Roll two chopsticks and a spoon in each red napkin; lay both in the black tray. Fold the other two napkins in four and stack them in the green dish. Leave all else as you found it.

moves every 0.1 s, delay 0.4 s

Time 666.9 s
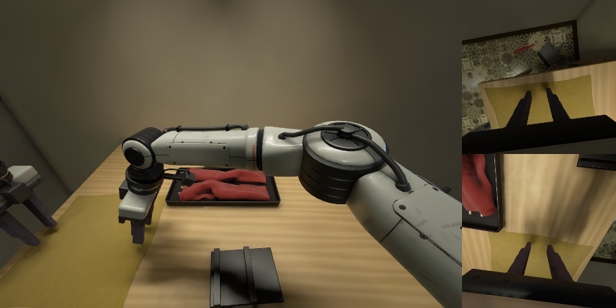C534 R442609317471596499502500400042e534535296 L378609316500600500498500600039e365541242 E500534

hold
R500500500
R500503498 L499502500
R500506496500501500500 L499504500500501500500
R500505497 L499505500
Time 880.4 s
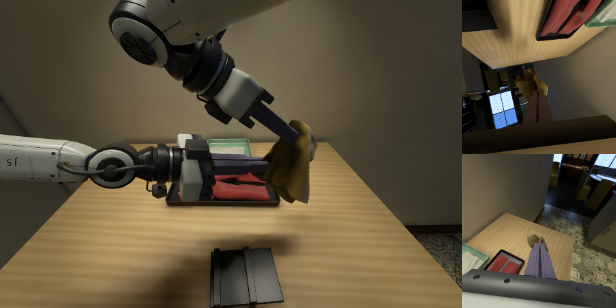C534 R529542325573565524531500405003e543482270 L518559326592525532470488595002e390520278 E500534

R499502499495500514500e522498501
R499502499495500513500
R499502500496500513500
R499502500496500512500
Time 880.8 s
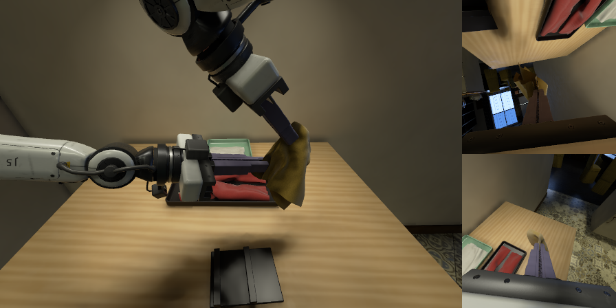C534 R529543325559578519531500405003e552481272 L518559326592524532470488595002e390520278 E500534

R498502500497500511500
R498501500497500509500
R499501499498500506500
R500500500499500504500
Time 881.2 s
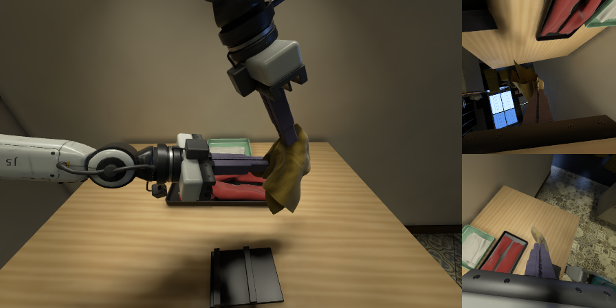C534 R528544325543589514531500405003e561481273 L518559326592524532470488595002e390520278 E500534

R500500500
hold
hold
hold
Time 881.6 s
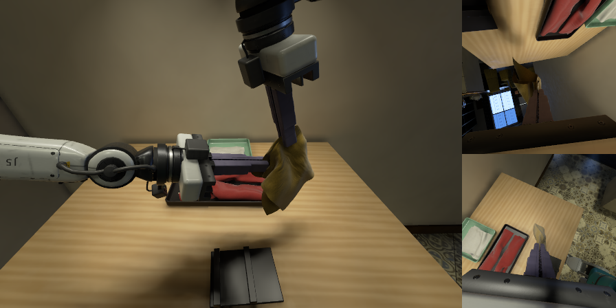C534 R528544325534594511531500405003e567482274 L518559326592524532470488595002e390520278 E500534

hold
hold
hold
hold
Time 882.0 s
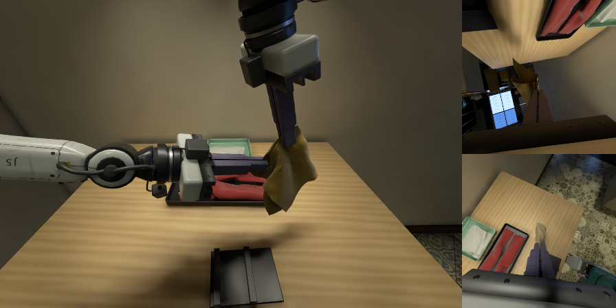C534 R528544325533594511531500405003e567482274 L518559326592524532470488595002e390520278 E500534

R500500500500500500509
hold
R500499500
hold
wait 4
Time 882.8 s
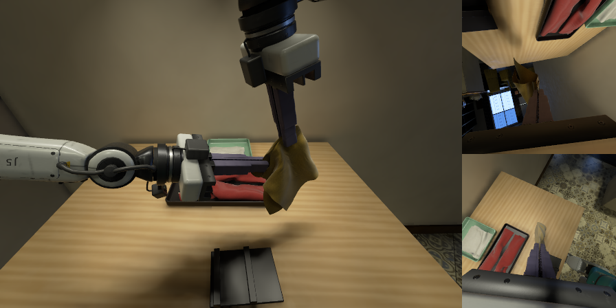C534 R528544325533594511531500405003e567482274 L518559326592525532470488595002e390520278 E500534

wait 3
R500500499499500501500
R501499499
R501498500
R501498500
hold
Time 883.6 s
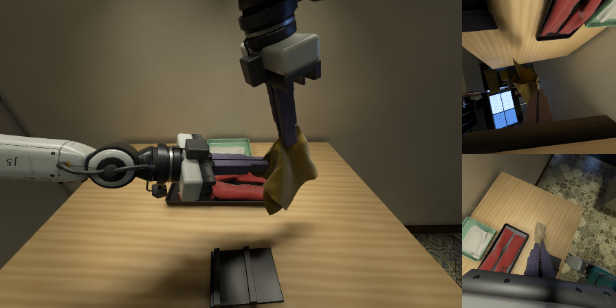C534 R528544324533594510531500405003e567482274 L518559326592524532470488595002e390520278 E500534

R501498500
Re499497497
hold
hold
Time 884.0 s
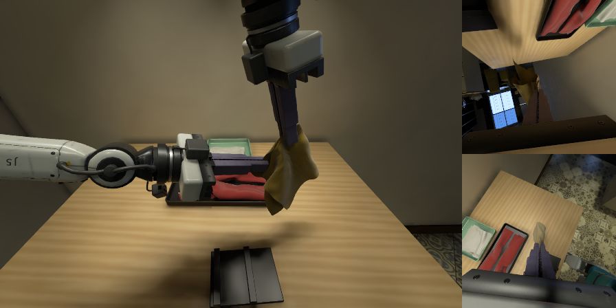C534 R529544324532594510531499405003e568482274 L518559326592524532470488595002e390520278 E500534

hold
hold
hold
hold
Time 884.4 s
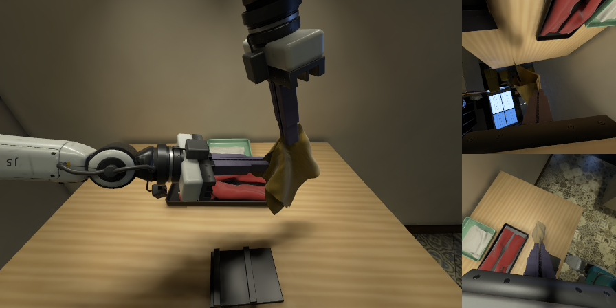C534 R529543324532594510531499405003e567482273 L518559326592524532470488595002e390520278 E500534

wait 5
R500499500
R501498500
hold
R501498500
R501498499
hold
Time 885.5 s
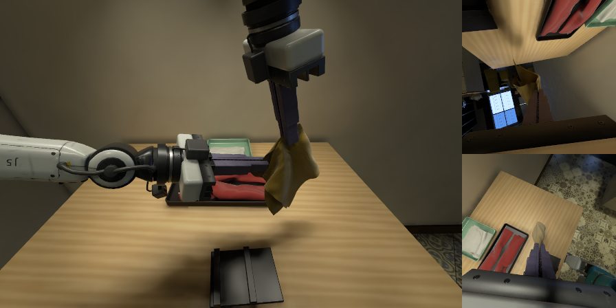C534 R529543324532594510531499405003e567482273 L518559326592524532470488595002e390520278 E500534

R501498500
hold
hold
hold
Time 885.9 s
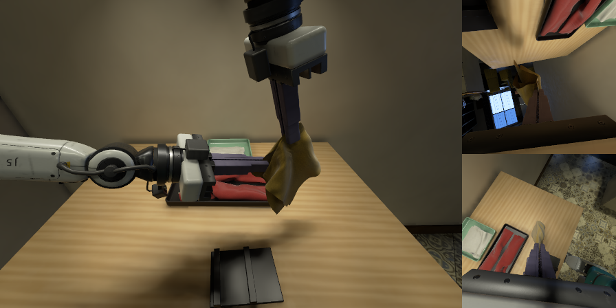C534 R529543324532594510531499405003e568482273 L518559326592524532470488595002e390520278 E500534

hold
hold
hold
hold
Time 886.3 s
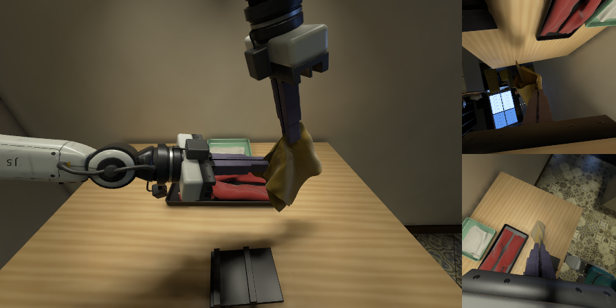C534 R529542324532594510531499405003e568482273 L518559326592524532470488595002e390520278 E500534

hold
hold
R500499499
R501498499
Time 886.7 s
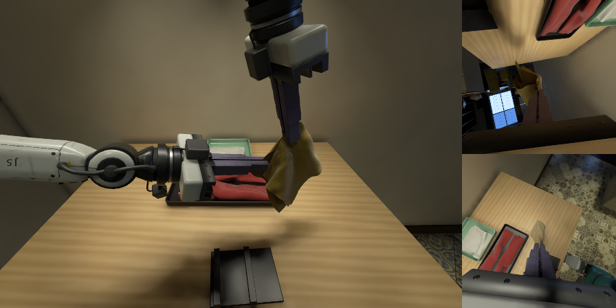C534 R529542324532594510531499405003e568482273 L518559326592524532470488595002e390520278 E500534

hold
R501498500
hold
R501498500
R501498500
R501498500
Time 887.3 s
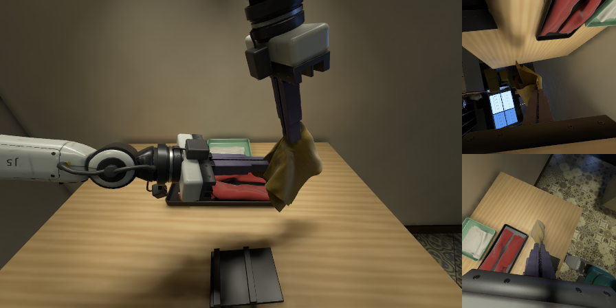C534 R530542324532594510531499405003e568482272 L518559326592524532470488595002e390520278 E500534

hold
hold
hold
R500499500
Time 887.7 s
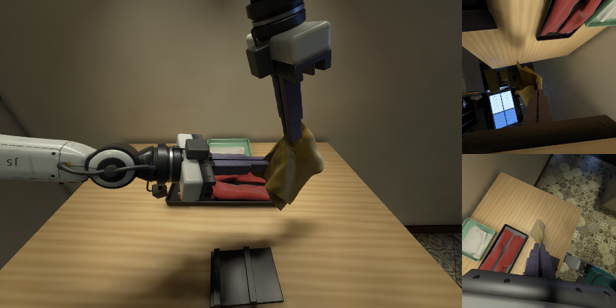C534 R530542324532594510531499405003e568481272 L518559326592524532470488595002e390520278 E500534

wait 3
R500500500500500500490
R499501500
R499501500
R499502500
R499502500
R499502500
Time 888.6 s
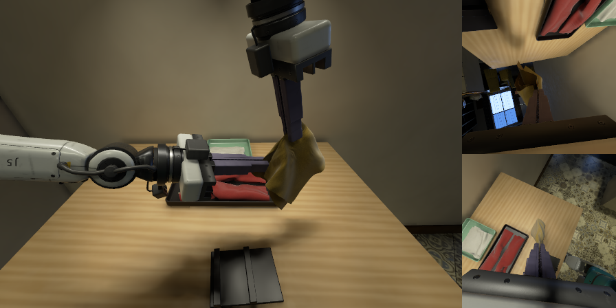C534 R530542324532594510531500405003e568482272 L518559326592524532470488595002e390520278 E500534

hold
hold
hold
hold
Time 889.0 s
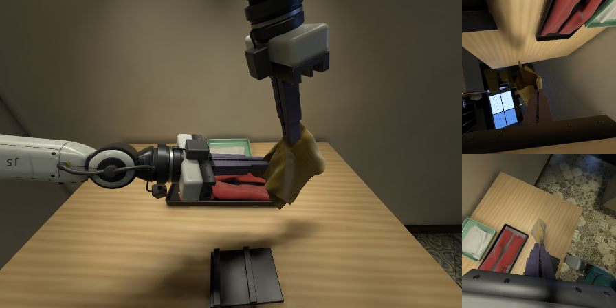C534 R529542324532594510531500405003e568482273 L518559326592525532470488595002e390520278 E500534

hold
L501499500500500499510
L501499500500500499523
hold
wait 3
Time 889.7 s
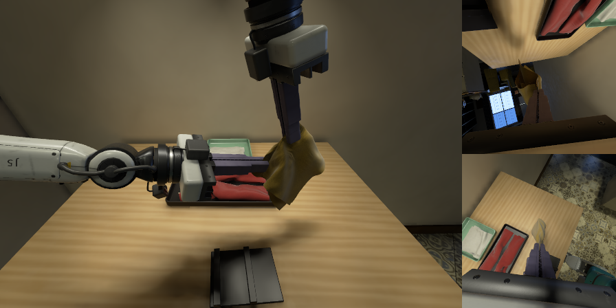C534 R529543324532594510531499405003e568482273 L518559326592524532470488595012e390520278 E500534

hold
hold
hold
hold
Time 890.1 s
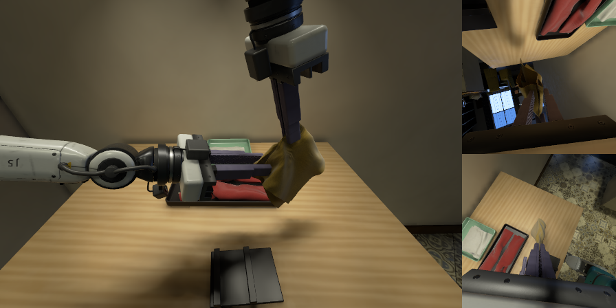C534 R529543324532594510531499405003e568482273 L518559326592524532470488595025e390520278 E500534

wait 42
L498500500
L495500499500500501506
L492499497
L490498496500500500511
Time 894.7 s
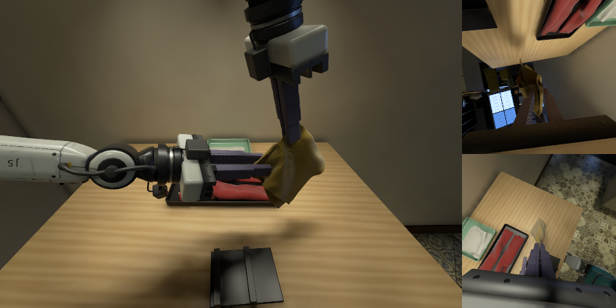C534 R529543324532594510531499405003e568482273 L518559326592524532470488595025e390520278 E500534

R499500500501500499500 L489497496
R497500500501501498500 L488496496500500500508
R496499500500502497500 L489495496500501500500
R496499500500503497500 L491494497499502499500
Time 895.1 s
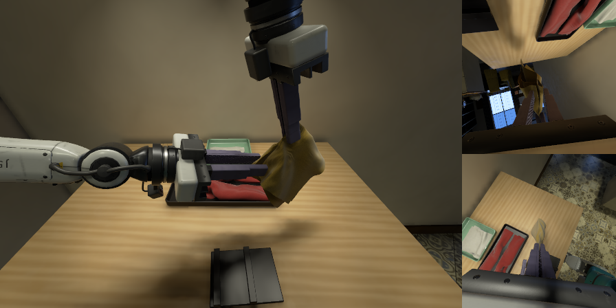C534 R529543324532594510531500405003e568482273 L515558325592524532470488595033e386522276 E500534

R495500500501504496500 L493492499498502499500
R495499500502504496500 L495489500498503499503
R494499500501503496500 L497487500497504499500
R494499501501503496500 L497487501497504499500
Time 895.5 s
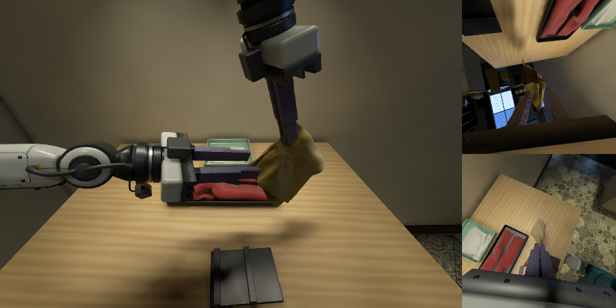C534 R528542324536593510529499404003e564482273 L511556323592524531471489595041e381529272 E500534

R495500501501503496500 L497487501497504499500
R495499500501504496500 L497487500497504499504
R495499500501504496500 L497487500497504499500
R494499500501503496500 L497487500498504499500
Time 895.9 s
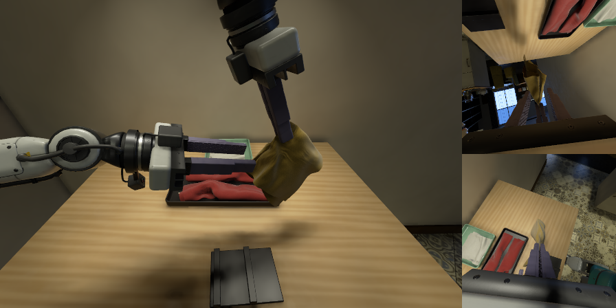C534 R525542324542590509523499403003e558482274 L509551323594524525476493597044e379535271 E500534

R495499500501503496500 L497487500498504499500
R495500500501503496500 L497489500497503499500
R496500501501502497500e488502499 L498492500498503500500
R498500501501502498500e492500498 L499494501499502500503
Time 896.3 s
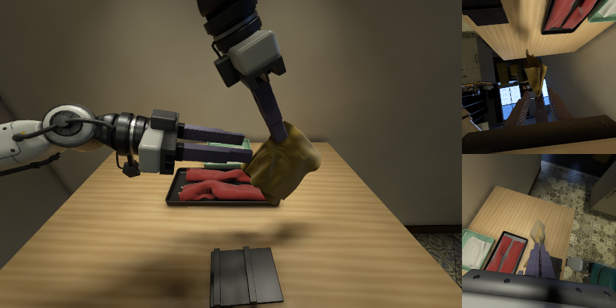C534 R523542325547588509519500402003e553483274 L507546324595524519481497598048e379537271 E500534

Re497500499
hold
hold
hold
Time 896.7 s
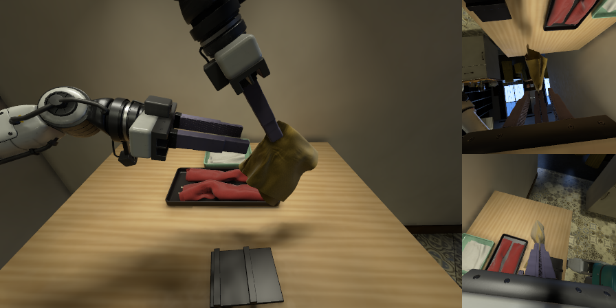C534 R522541325552585508514500401003e547484274 L506541324596524513486500599048e380538273 E500534

hold
hold
hold
L500501500500502500500
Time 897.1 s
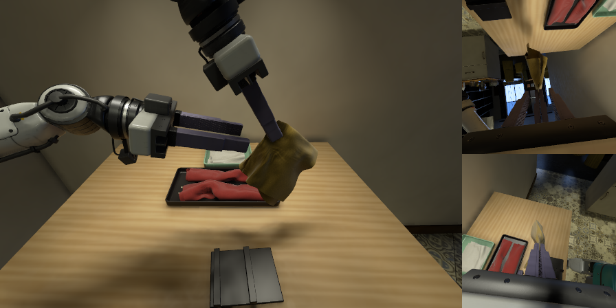C534 R522541325552585508514501401003e546484274 L506541324596524513486500599051e380538273 E500534

L499504501500504500503
L499508504500506500500
L499510505500509500500
L500511505500511501500
L499512505500511501500
L499512505500511500500
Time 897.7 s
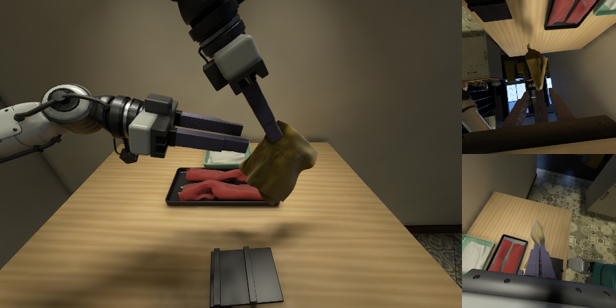C534 R521541325552585508514501401003e546484274 L506542324597524509490500600051e382540274 E500534

L499511505500512500504
L499512506500512501500
L499512506500511501500
L499512505500511501500
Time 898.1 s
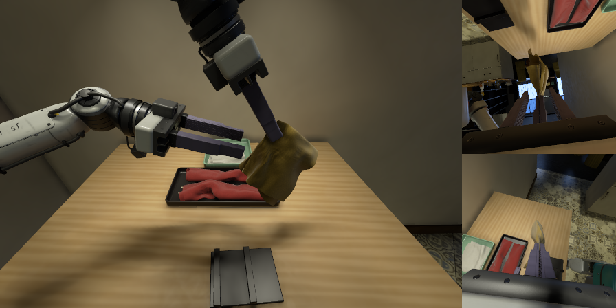C534 R522541325552585508514501401003e546484274 L506546326597525496504500600054e386544279 E500534

L499512505500511501503
L499512506500511501500
L500512506500511501500
L503511503500510501500
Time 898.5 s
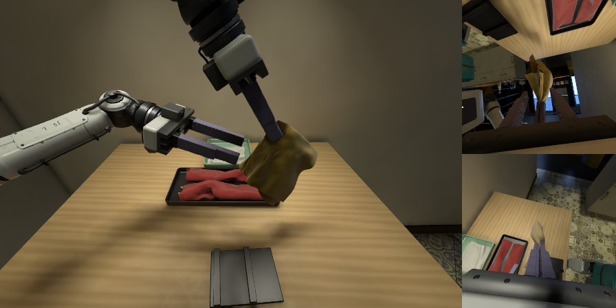C534 R522541325552585508514501401003e546484274 L505552329594525477524500597058e397548287 E500534

L508510499500508500500
L514509494500504500500
L518508491
L516505492
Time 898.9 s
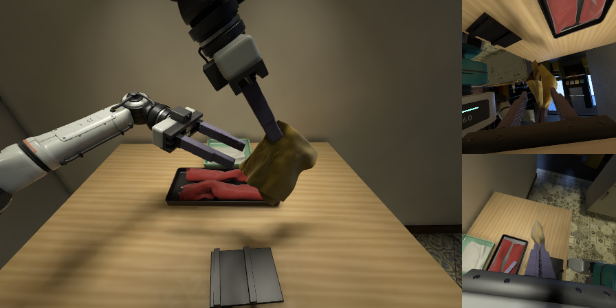C534 R521541325552585508514501401003e546484274 L505557331589526463538501592061e406549292 E500534

L511503495
L505502498
L501501499
hold
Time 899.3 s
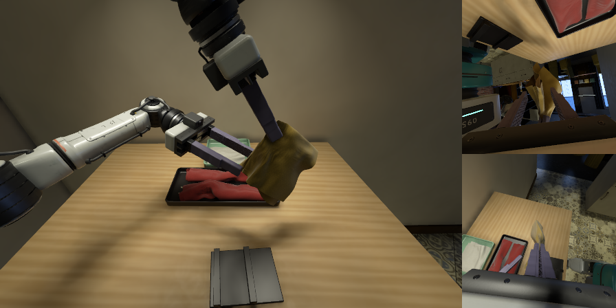C534 R521541325552585508514501401003e546484274 L510561329586526456545501589061e412550295 E500534

L500500500500500500487
hold
hold
hold
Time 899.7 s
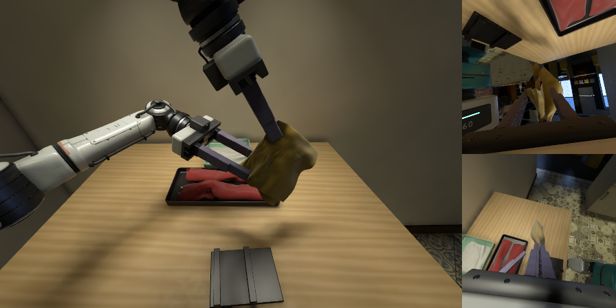C534 R521541325552585508514501401003e546484274 L513562327586526456545501589061e412551295 E500534

L500500500500500500488
hold
L500500501500500500490
hold
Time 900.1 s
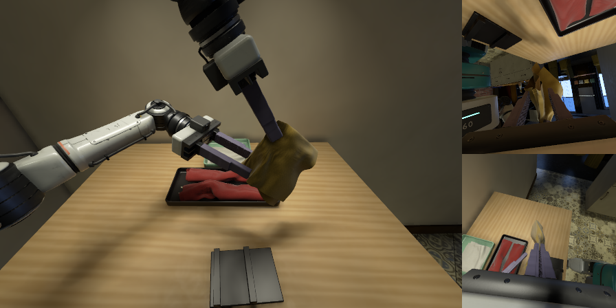C534 R522541325552585508514501401003e546484274 L513562327586526456545501589048e413551295 E500534

L500500501
hold
L501500500500500500493
hold
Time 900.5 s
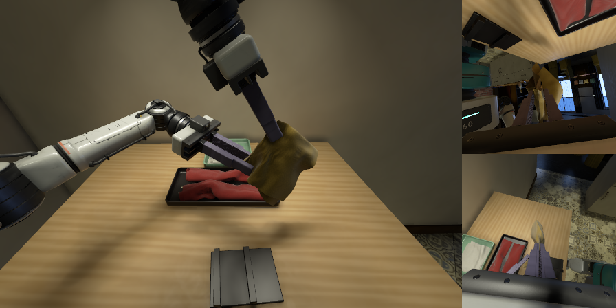C534 R522541325552585508514501401003e546484274 L513562327586526456545501589026e413551295 E500534

L500500500
hold
L500500500500500500493
hold
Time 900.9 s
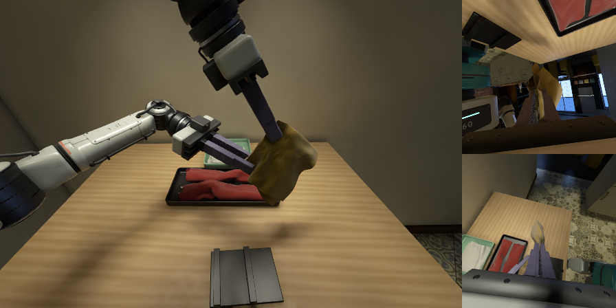C534 R522541325552585508514501401003e546484274 L513562328586526456545501589019e413551295 E500534

hold
hold
hold
hold
L500500500500500500503
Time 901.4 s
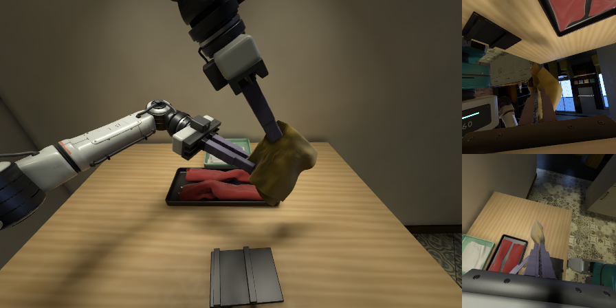C534 R521541325552585508514501401003e546484274 L513562328586526456545501589012e413551295 E500534

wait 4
L500500500500500500497
hold
hold
L500500500500500500504
hold
hold
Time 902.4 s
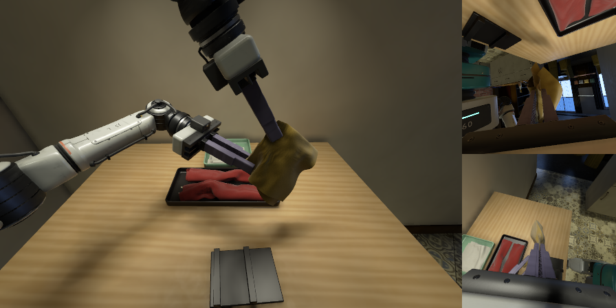C534 R522541325552585508514501401003e546484274 L513562328586526456545501589015e413551295 E500534

hold
L500500500500500500497
hold
L499500500500500500505
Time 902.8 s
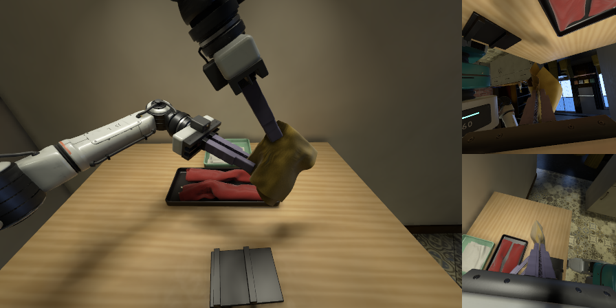C534 R522541325552585508514501401003e546484274 L513562328586526456545501589009e413551295 E500534

hold
L500500500500500500495
L500500501
hold
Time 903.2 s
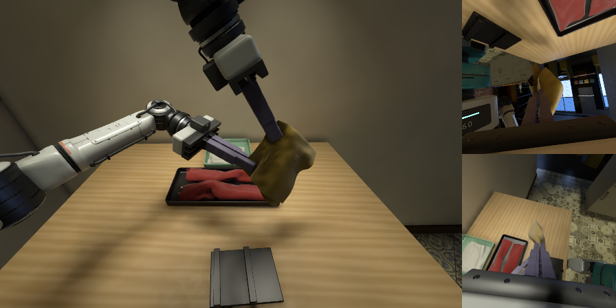C534 R521541325552585508514501401003e546484274 L513562328586526456545501589003e413551295 E500534

hold
hold
hold
hold
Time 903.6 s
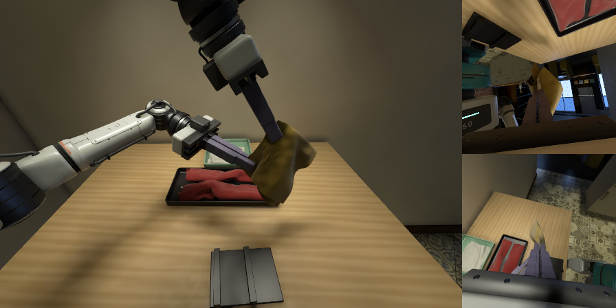C534 R521541325552585508514501401003e546484274 L513562328586526456545501589003e413551295 E500534

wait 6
R499500501499500502500 L497499501501499502500
R499500502499500504500 L495498502501498505500
R498500503500501507500 L492497503502497508500
R497500503500501509500 L490497505503496510500
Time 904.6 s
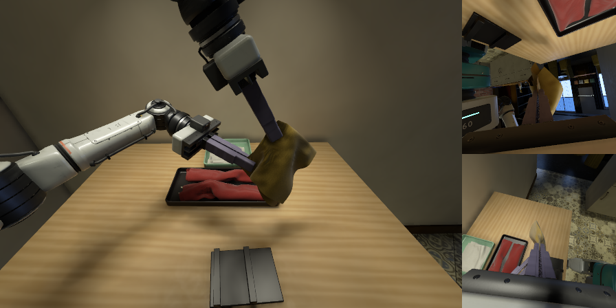C534 R521541325552585508514501401003e546484274 L513562328586526456545501589003e413551295 E500534

R497500504500501509500 L489497505503495511500
R497501505500501509500 L489496505503495511500
R496501505500501510500 L489496505503495511500
R497501504500501510500e513499501 L490496505503495511500
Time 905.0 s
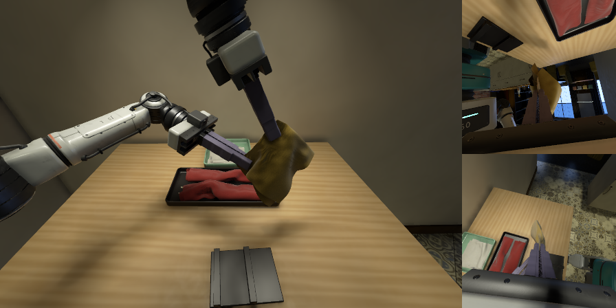C534 R521542326544590507513501401003e550484275 L510561329584537461541503591003e410545295 E500534

R497501504499501509500e512500500 L490496504503496511500
R496501505499501509500 L490496504503496511500
R496502506500501510500 L490496505503495511500
R497502505500501510500 L490496504503495512500
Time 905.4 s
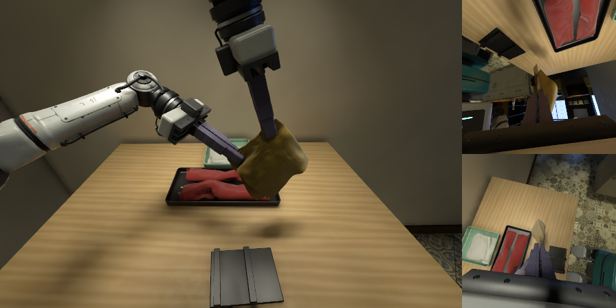C534 R519542328532594506512502401003e555485276 L506559331581550468534505594003e407539293 E500534

R496502505500501509500 L490495504503496512500
R495502505500501509500 L490495504503496511500
R495502505500501509500 L490495504503495511500
R496502505500501510500 L491495503503495511500
